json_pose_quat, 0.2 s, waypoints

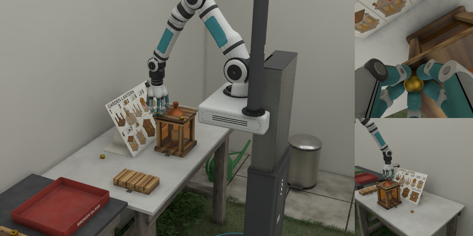R 506 -59 221, 0 0 -100, -99 -11 0, 22, tips 0 -19 147, 18 -5 147, 12 16 146, -11 15 147, -19 -6 147. Base. Camera -486 1676 1073, 41 -81 -41, -89 -45 -1
{"arm": {"position": [0.506, -0.059, 0.221], "rotation": [0.002, -0.746, 0.666, -0.001], "gripper": 0.022, "thumb": [0.000, -0.019, 0.147], "index": [0.018, -0.005, 0.147], "middle": [0.012, 0.016, 0.146], "ring": [-0.011, 0.015, 0.147], "little": [-0.019, -0.006, 0.147]}, "base": [0.000, 0.000, 0.000]}

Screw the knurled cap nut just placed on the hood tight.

{"arm": {"position": [0.506, -0.059, 0.222], "gripper": 0.032, "thumb": [0.000, -0.025, 0.146], "index": [0.025, -0.007, 0.146], "middle": [0.016, 0.022, 0.145], "ring": [-0.015, 0.021, 0.146], "little": [-0.025, -0.008, 0.146]}}
